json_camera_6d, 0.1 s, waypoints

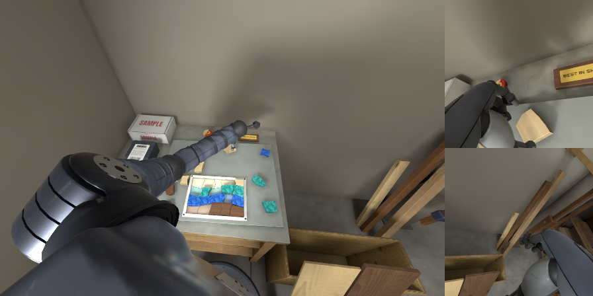R 559 174 244, 0 64 77, 64 -59 49, 96, tips 15 -12 123, 21 106 124, 4 106 125, -13 107 122, -28 104 102. L 36 -29 902, 0 64 76, 40 70 -59, 43, tips 15 -7 124, 15 -86 125, 6 -43 74, -10 -40 66, -21 -39 60. Head 40 50. Camera 737, 0 -64 -77
{"right": {"position": [0.559, 0.174, 0.244], "rotation": [-0.766, -0.493, 0.413, 0.643, -0.586, 0.492], "gripper": 0.096, "thumb": [0.015, -0.012, 0.123], "index": [0.021, 0.106, 0.124], "middle": [0.004, 0.106, 0.125], "ring": [-0.013, 0.107, 0.122], "little": [-0.028, 0.104, 0.102]}, "left": {"position": [0.036, -0.029, 0.902], "rotation": [0.918, -0.304, 0.255, 0.397, 0.701, -0.592], "gripper": 0.043, "thumb": [0.015, -0.007, 0.124], "index": [0.015, -0.086, 0.125], "middle": [0.006, -0.043, 0.074], "ring": [-0.010, -0.040, 0.066], "little": [-0.021, -0.039, 0.060]}, "head": [0.699, 0.873]}

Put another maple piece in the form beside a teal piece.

{"right": {"position": [0.559, 0.173, 0.245], "rotation": [-0.766, -0.493, 0.413, 0.643, -0.586, 0.492], "gripper": 0.096, "thumb": [0.015, -0.012, 0.123], "index": [0.021, 0.106, 0.124], "middle": [0.004, 0.106, 0.125], "ring": [-0.013, 0.107, 0.122], "little": [-0.028, 0.104, 0.102]}, "left": {"position": [0.036, -0.012, 0.919], "rotation": [0.920, -0.300, 0.251, 0.391, 0.704, -0.593], "gripper": 0.041, "thumb": [0.015, -0.009, 0.124], "index": [0.015, -0.085, 0.125], "middle": [0.006, -0.043, 0.074], "ring": [-0.010, -0.040, 0.065], "little": [-0.021, -0.039, 0.060]}, "head": [0.692, 0.873]}
